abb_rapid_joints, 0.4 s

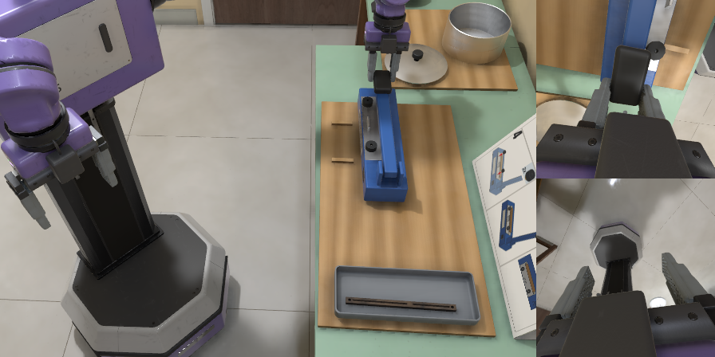R joints 170 25 32 117 -5 -82 65, 395 -154 371, 0 0 -100, 0 -100 0, 94. L joints 147 41 -44 95 27 -44 -104, 348 599 111, 13 -13 -98, -72 -70 0, 40. Torso joints 758. Base. Camera 916 -249 957, -48 41 -78, 67 74 -3
T_ROB_R: MoveAbsJ [169.6,25.1,31.6,117.4,-5.2,-82.2,64.8], vmax, fine, tool0;
T_ROB_R: g_MoveTo 94.0;
T_ROB_L: MoveAbsJ [146.7,40.5,-43.7,95.1,26.8,-43.8,-103.6], vmax, fine, tool0;
T_ROB_L: g_MoveTo 40.0;
Set_torso [758.0];
Set_base [0.0,0.0,0.0];

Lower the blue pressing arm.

T_ROB_L: MoveAbsJ [146.3,40.1,-43.5,94.9,26.8,-43.9,-103.1], vmax, fine, tool0;
T_ROB_L: g_MoveTo 60.0;
